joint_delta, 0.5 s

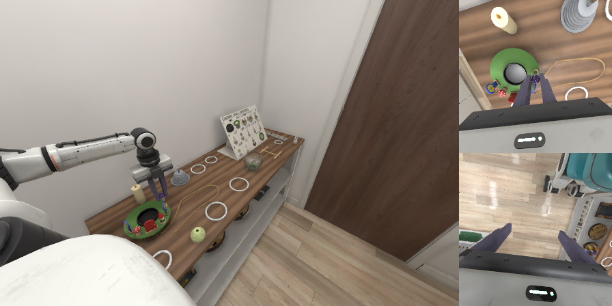R joints 153 69 -115 122 -54 107 -126, 295 -304 376, 0 0 -100, 0 100 0, 128. L joints 105 104 -111 105 85 -84 -93, 296 553 111, 0 0 -100, 100 -9 0, 22. Torso joints 399. Base. Head 40 32. Camera 139 58 590, 65 55 -53, 64 -77 0

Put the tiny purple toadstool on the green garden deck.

L503495452488493546494478 E500500
